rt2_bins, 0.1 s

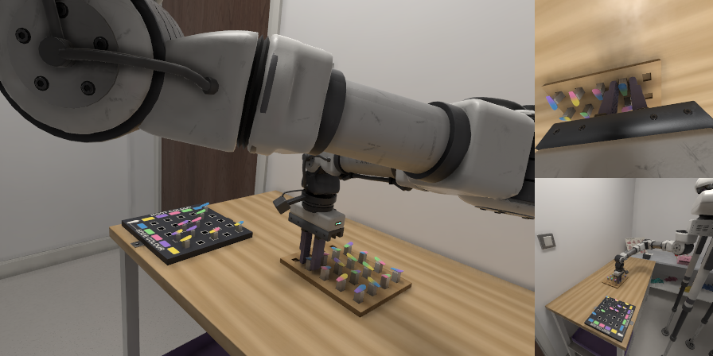R 668 135 31, 0 0 -100, 2 100 0, 21. Base. Camera 163 -272 382, 64 72 -27, 76 -64 9

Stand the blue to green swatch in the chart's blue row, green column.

0 128 128 128 128 128 128 235 128 128 128
